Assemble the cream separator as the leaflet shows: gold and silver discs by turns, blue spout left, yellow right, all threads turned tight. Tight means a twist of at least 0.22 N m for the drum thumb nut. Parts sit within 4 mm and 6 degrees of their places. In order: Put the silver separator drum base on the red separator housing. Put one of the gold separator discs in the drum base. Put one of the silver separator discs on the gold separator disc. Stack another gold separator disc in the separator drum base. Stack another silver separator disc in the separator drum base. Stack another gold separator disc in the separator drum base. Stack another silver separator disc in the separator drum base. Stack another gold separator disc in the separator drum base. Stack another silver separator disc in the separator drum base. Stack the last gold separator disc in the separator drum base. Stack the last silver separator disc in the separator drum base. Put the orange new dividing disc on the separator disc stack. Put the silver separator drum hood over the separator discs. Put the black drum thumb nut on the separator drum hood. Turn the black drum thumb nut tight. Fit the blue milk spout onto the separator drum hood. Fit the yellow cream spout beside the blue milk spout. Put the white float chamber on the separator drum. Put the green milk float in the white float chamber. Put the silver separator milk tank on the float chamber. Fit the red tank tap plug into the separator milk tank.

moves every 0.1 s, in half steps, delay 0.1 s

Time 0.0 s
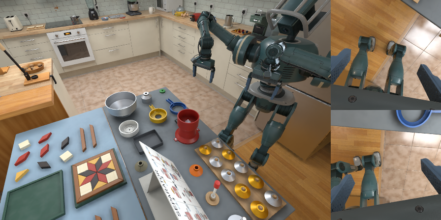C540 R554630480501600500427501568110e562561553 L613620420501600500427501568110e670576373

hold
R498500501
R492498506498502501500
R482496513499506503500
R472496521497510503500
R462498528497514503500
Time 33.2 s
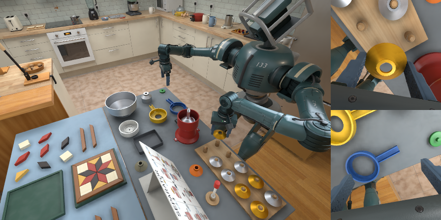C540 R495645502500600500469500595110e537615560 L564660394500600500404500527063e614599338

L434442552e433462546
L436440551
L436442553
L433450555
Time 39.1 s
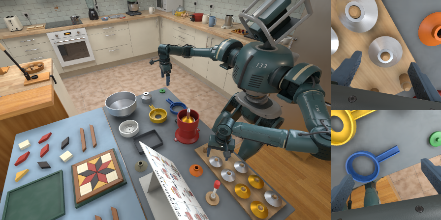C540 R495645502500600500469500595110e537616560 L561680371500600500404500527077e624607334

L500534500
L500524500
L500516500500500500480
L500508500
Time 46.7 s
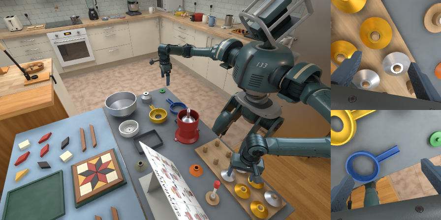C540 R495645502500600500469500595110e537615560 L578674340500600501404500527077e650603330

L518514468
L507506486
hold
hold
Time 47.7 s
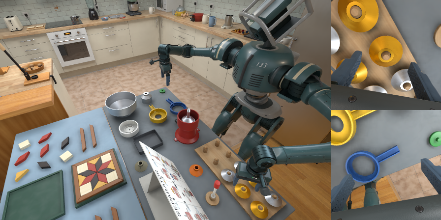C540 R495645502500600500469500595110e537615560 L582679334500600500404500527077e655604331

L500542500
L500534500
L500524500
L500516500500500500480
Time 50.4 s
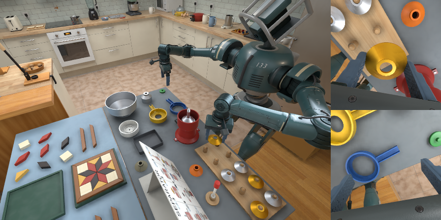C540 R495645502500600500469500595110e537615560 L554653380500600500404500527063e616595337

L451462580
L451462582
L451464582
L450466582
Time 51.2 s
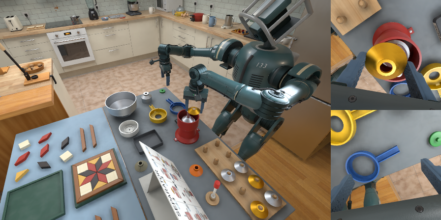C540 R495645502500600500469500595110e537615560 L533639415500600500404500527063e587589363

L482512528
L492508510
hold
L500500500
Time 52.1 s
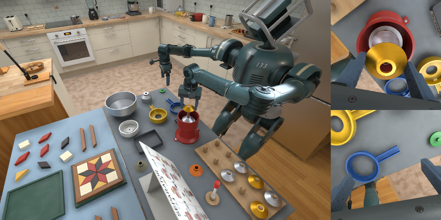C540 R495645502500600500469500595110e537615560 L528643422500600500404500527063e582590369

L500534500
L499544498
L499554498
L498554501
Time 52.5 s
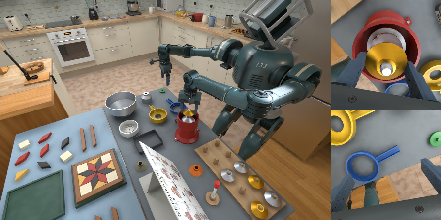C540 R495645502500600500469500595110e537615560 L529652422500600500404500527063e582594369

L500548500
L500534500
L500520500500500500510
L500508500500500500508
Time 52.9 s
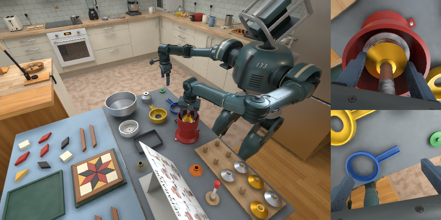C540 R495645502500600500469500595110e537615560 L529661422500600500404500527063e581599369

hold
L500500500
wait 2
L500486500
L500470500
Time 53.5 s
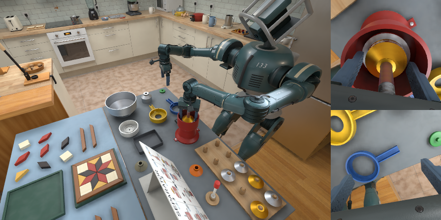C540 R495645502500600500469500595110e537615560 L529661422500600500404500527071e581600369

L502444495
L508424488
L518420472e522450472
L529434454500500500506e532458459
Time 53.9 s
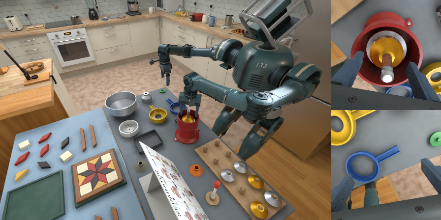C540 R495645502500600500469500595110e537615560 L529650421500600500404500527071e582594368

L539468436
L547504424
L550532418
L550546418
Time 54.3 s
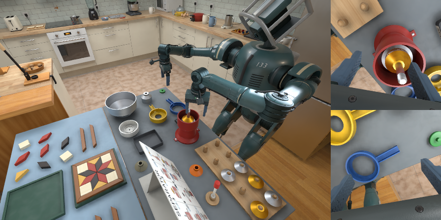C540 R495645502500600500469500595110e537615560 L537643408500600500404500527077e592590356

L549550418
L549550418
L549552418498500501500
L549552418
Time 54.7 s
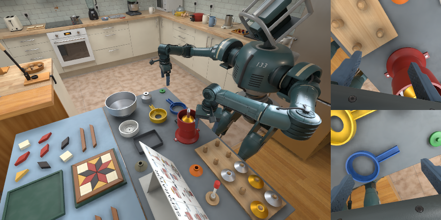C540 R495645502500600500469500595110e537615560 L548653390500600501404500527077e606595343

L549550418
L551550419
L550550418
L549550418e572508480
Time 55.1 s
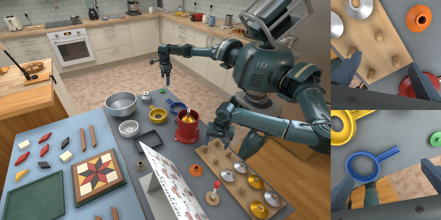C540 R495645502500600500469500595110e537615560 L559664373500600500404499527077e623601334

L545546425e562508487
L540540433e553508491
L530532451e540510495
L518518468
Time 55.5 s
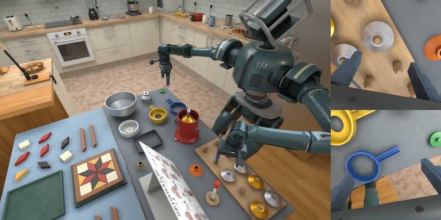C540 R495645502500600500469500595110e537615560 L569674357500600500404500527077e638603331

L509508485
hold
hold
hold
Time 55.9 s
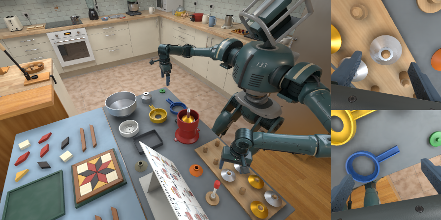C540 R495645502500600500469500595110e537615560 L571677352500600500404500527077e642604331

hold
L498508501
L500518500
L501532502
L500540500
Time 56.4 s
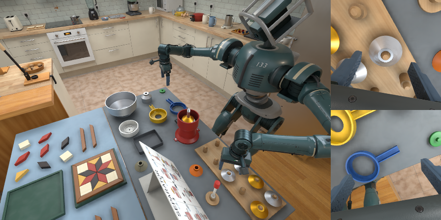C540 R495645502500600500469500595110e537615560 L571679352500600500404500527077e641605331

L500540500
L500534500
L500524500
L500514500500500500480
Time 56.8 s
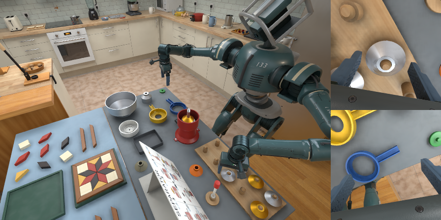C540 R495645502500600500469500595110e537615560 L571687352500600500404500527077e640608331

L500508500
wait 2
L500502500
hold
L500496500500500500490
L500484500
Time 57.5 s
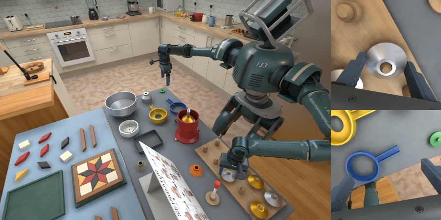C540 R496645502500600500469500595110e537615560 L571689352500600500404500527063e639609331

L499460503
L496434506
L488424521
L473428543e466470502
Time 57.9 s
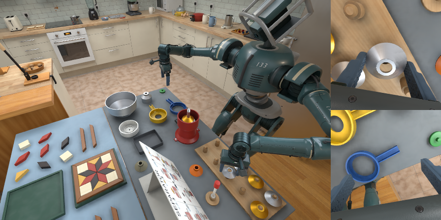C540 R496645502500600500469500595110e537615560 L571681353500600500404500527063e640606331

Re500500500 L462438561
L456446573
L452450579
L452454579
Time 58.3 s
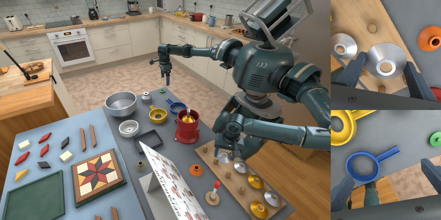C540 R495645502500600500469500595110e537615560 L563666365500600500404500527063e630600332

L451452580
L451452580
L451452580
L452452579
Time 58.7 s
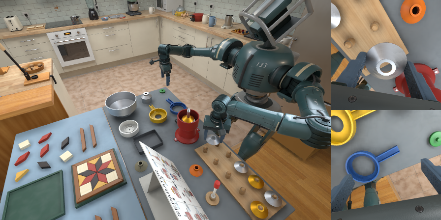C540 R496645502500600500469500595110e537615560 L553656382500600500404500527063e614596338

L452452579
L452452579
L451454580
L451458580
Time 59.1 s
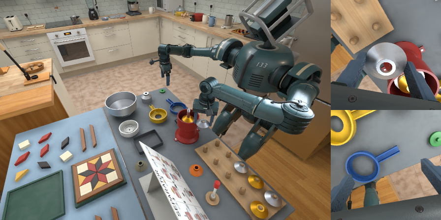C540 R496645502500600500469500595110e537615560 L542646400500600500404500527063e598591349

L451470580
L453490576
L462506561
L475512538
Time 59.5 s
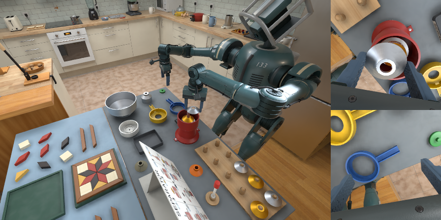C540 R495645502500600500469500595110e537615560 L532639417500600500404500527063e585588364

L487510519
hold
hold
hold
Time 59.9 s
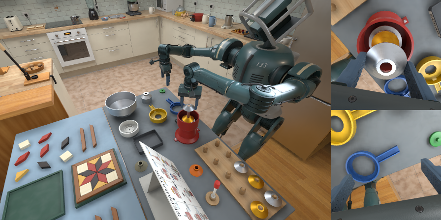C540 R495645502500600500469500595110e537615560 L528641422500600500404500527063e582589370

L500500500
L500502500
L500512500
L502524499
L500530500
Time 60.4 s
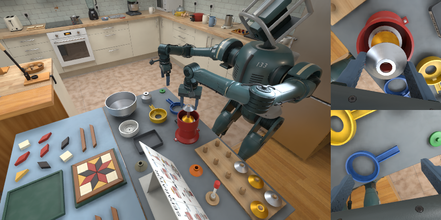C540 R495645502500600500469500595110e537615560 L528642422500600500404500527063e582589369

L500534500
L500542500
L500550500
L500550500
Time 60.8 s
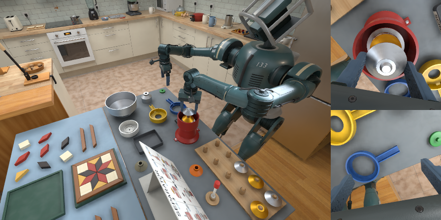C540 R495645502500600500469500595110e537615560 L528650422500600500404500527063e582593369

L500546500
L500532500
L500520500502500499510
L498508501500500500508
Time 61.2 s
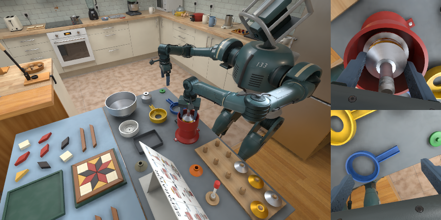C540 R495645502500600500469500595110e537615560 L529660422500600500404500527063e581598369

L500504500500500500500
L500500500
hold
hold
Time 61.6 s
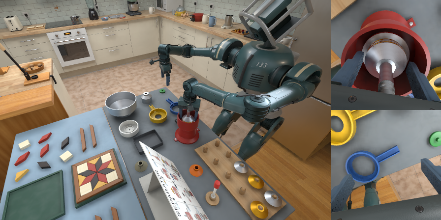C540 R495645502500600500469500595110e537615560 L528661422500600500404500527071e581599369

hold
L500488500
L502470499
L505444496
L510426489
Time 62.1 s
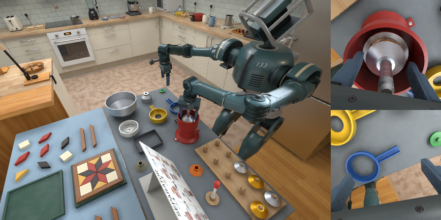C540 R495645502500600500469500595110e537615560 L528658422500600500404500527071e581598369

L523424474
L538434458
L555462442
L565492431500500500506
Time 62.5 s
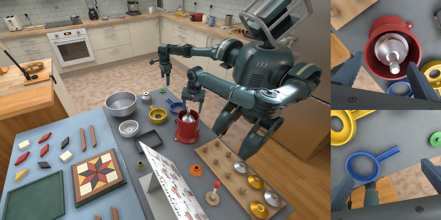C540 R495645502500600500469500595110e537615560 L533642417500600500404500527071e586590363

L570518426e567504430
L568534427
L566540428
L565542426499500498500
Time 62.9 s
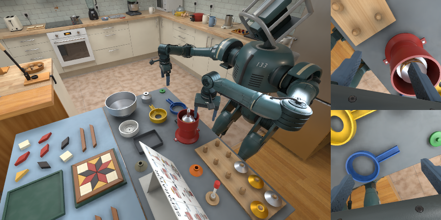C540 R495645502500600500469500595110e537615560 L548644402499600500404499527077e601590347

L566542428
L566542428
L566542428
L566540428
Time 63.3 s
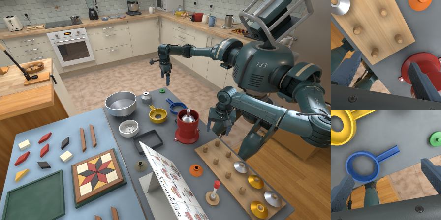C540 R495645502500600500469500595110e537615560 L562653386500600500404499527077e619596336

L566540428e598514475
L566540428e597510482
L564540429e597510491
L564540429
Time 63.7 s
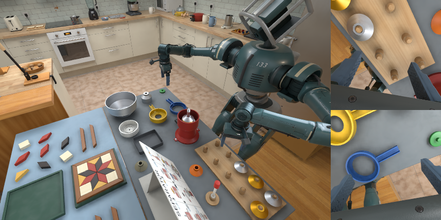C540 R495645502500600500469500595110e537615560 L577662370500600501404500527077e641599331

L566540428
L566540428
L561538432
L554534440498500501500
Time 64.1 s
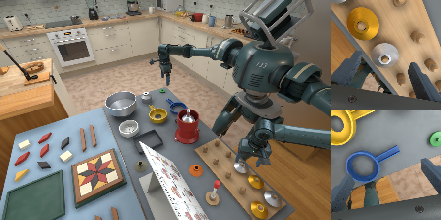C540 R496645502500600500469500595110e537615560 L591671355500600501404500527077e661602331

L539524456
L523514474
L509506487
hold
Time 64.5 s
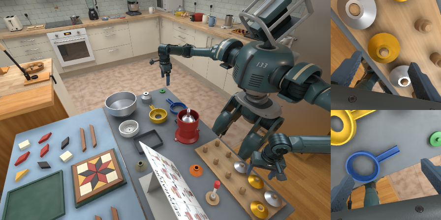C540 R496645502500600500469500595110e537615560 L600676345499600500404499527077e672602334

hold
hold
L501508502
L501518502
L501532502
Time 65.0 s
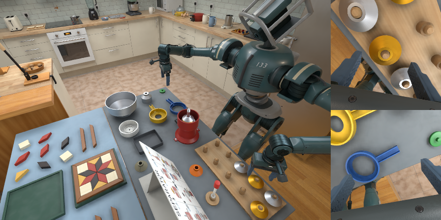C540 R495645502500600500469500595110e537615560 L600677344500600500404500527077e673602334

L500540500
L500540500
L500534500
L500524500
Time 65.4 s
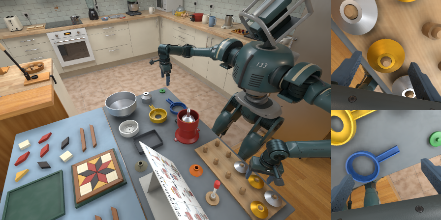C540 R495645502500600500469500595110e537615560 L601685345500600500404500527077e670604333

L498514501500500500480
L500508500
L500504500
hold
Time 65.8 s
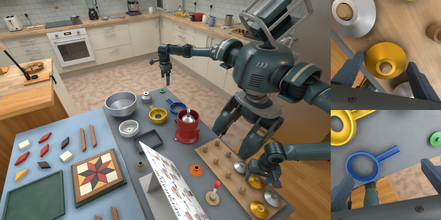C540 R495645502500600500469500595110e537615560 L601689345500600500404500527066e669605333

hold
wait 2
L500488500500500500490
L500472500
L497448503
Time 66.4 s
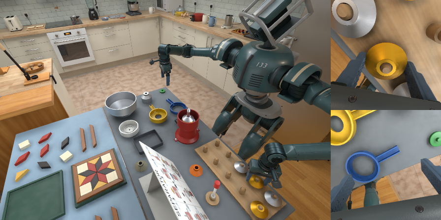C540 R495645502500600500469500595110e537615560 L601688345500600500404500527063e669605333

L490430511
L475430527
L457440546e457488487
L444450561e429488484
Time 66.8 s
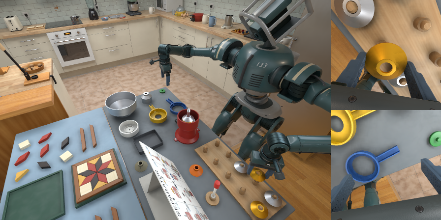C540 R496645502500600500469500595110e537615560 L598675347500600500404500527063e670603333

L437458568e416492485
L434462572e405490489
L434462572
L434462572
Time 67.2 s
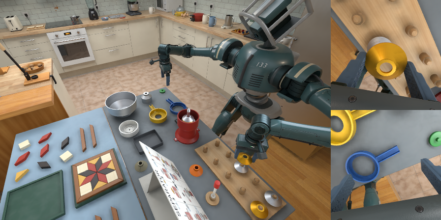C540 R496645502500600500469500595110e537615560 L585665362500600500404500527063e652600330

L434462572
L434462572
L434462572
L434462572e405478532
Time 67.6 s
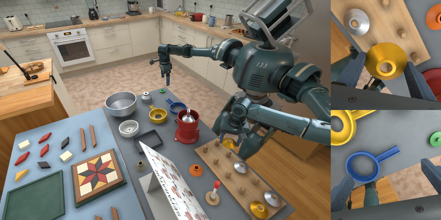C540 R495645502500600500469500595110e537615560 L570657377500600500404500527063e630597332

L436462571e408474540
L436462571e416476543
L433460570
L433460570
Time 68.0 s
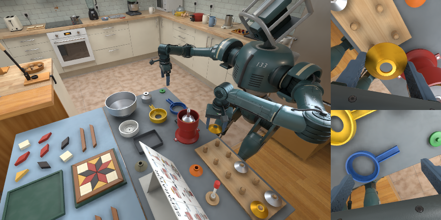C540 R495645502500600500469500595110e537615560 L556648393500600499404500527063e610592341

L434462572
L434468572
L434474572502500499500
L437490568
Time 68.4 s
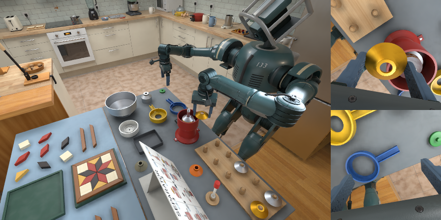C540 R495645502500600500469500595110e537615560 L541640408500600499404500527063e593588354

L444506561501500502500
L460514542
L476512524
L489508509
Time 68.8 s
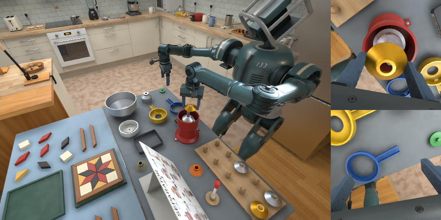C540 R495645502500600500469500595110e537615560 L530640421500600500404500527063e583588368

hold
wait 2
L500500500
L500502500
L500512500
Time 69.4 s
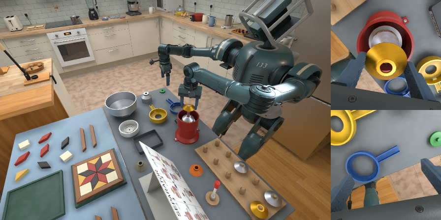C540 R495645502500600500469500595110e537615560 L528641422500600500404500527063e582589370

L502522499
L502530499
L500534500
L500540500
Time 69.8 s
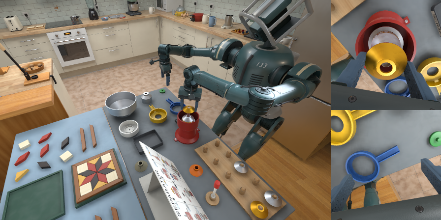C540 R495645502500600500469500595110e537615560 L529646422500600500404500527063e582591369

L500546500
L500546500
L500542500
L500530500
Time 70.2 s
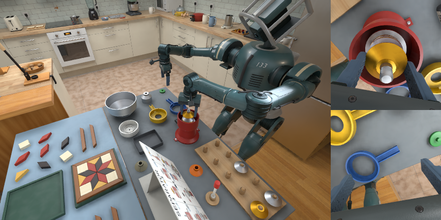C540 R495645502500600500469500595110e537615560 L529655422500600500404500527063e582596369

L500520500500500500510
L498508501500500500508
L498502501
L500500500
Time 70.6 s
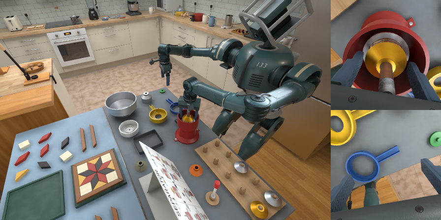C540 R495645502500600500469500595110e537615560 L528660422500600500404500527072e581598369

hold
hold
hold
L500486500
L502468499
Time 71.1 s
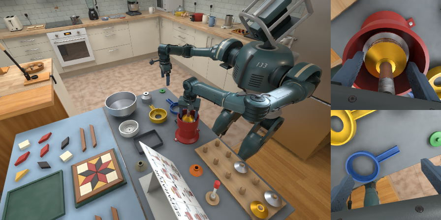C540 R495645502500600500469500595110e537615560 L529660422500600500404500527071e581598369

L506442495
L512424488
L527424472
L546442457500500500506
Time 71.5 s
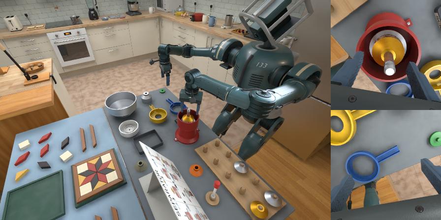C540 R495645502500600500469500595110e537615560 L530646420500600500404500527071e583593367

L563474440e553482434
L570506431e565494426
L571532430e569510429
L571546430e569528435
